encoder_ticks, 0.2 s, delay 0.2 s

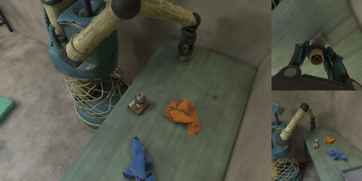R joints 141 -3 50 99 147 57 121, 616 201 80, 0 0 -100, 84 54 0, 54. Torso joints 413. Base. Camera 810 -811 1003, -29 51 -81, 88 48 -1
3653,2013,2620,3174,3718,2692,3426,54,413,0,0,2048

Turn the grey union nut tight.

3652,2014,2620,3175,3716,2690,3423,70,413,0,0,2048
